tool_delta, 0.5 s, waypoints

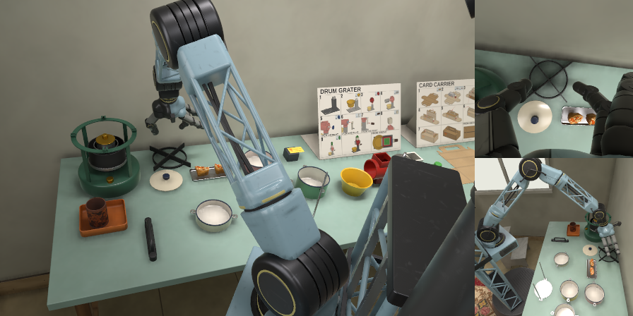R -182 765 1177, -5 92 38, 93 -10 35, 76, tips 0 -53 176, 30 121 160, 0 46 178, -30 121 160. Base. Camera 1695, 6 60 80, 100 -10 0

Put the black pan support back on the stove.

R473491566499507513502t500501500i500505496m500504500r500503497 B500500500
